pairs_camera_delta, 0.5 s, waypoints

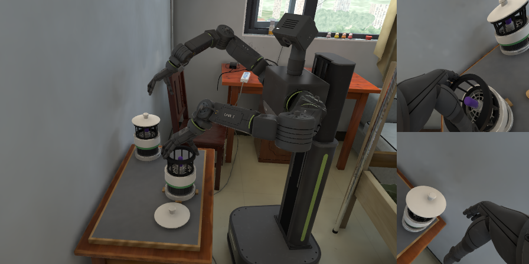R -171 -179 1316, -3 88 47, -99 2 -10, 81, tips 13 -10 103, 18 89 104, 3 90 105, -11 90 102, -24 88 86. L -65 80 1034, -4 89 46, 100 1 5, 81, tips 12 22 98, 18 -99 99, 4 -97 102, -11 -94 101, -24 -88 86. Base. Camera 742, 3 -88 -46

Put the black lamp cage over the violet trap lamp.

R: position x=+0 y=+0 z=+0 rotation rx=+0.1 ry=+0.0 rz=+0.0 | L: position x=-1 y=-5 z=-14 rotation rx=+0.0 ry=+0.5 rz=+0.2 thumb thumb_x=-1 thumb_y=+7 thumb_z=-7 index index_x=+0 index_y=-8 index_z=-7 middle middle_x=+0 middle_y=-10 middle_z=-8 ring ring_x=+1 ring_y=-10 ring_z=-7 little little_x=+0 little_y=-10 little_z=-8 | base forward=+0 left=+0 turn_left=+0.0
